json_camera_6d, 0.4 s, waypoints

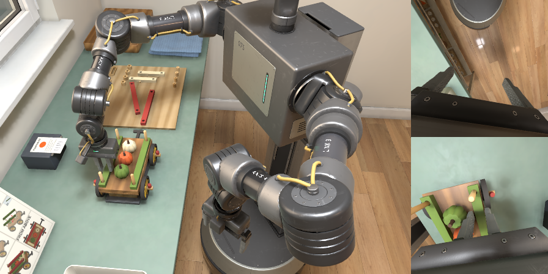R -333 100 1130, 0 70 72, -100 -6 6, 25. L 51 257 894, 0 69 72, 76 47 -45, 110. Base. Camera 1761, 0 -69 -72
{"right": {"position": [-0.333, 0.100, 1.130], "rotation": [-0.086, 0.713, -0.696, -0.996, -0.062, 0.059], "gripper": 0.025}, "left": {"position": [0.051, 0.257, 0.894], "rotation": [0.653, -0.547, 0.524, 0.757, 0.470, -0.453], "gripper": 0.110}, "base": [0.000, 0.000, 0.000]}

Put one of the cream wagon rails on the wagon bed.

{"right": {"position": [-0.361, 0.020, 1.162], "rotation": [-0.295, 0.686, -0.665, -0.956, -0.210, 0.207], "gripper": 0.025}, "left": {"position": [0.051, 0.256, 0.894], "rotation": [0.653, -0.547, 0.524, 0.758, 0.470, -0.453], "gripper": 0.110}, "base": [0.000, 0.000, 0.000]}
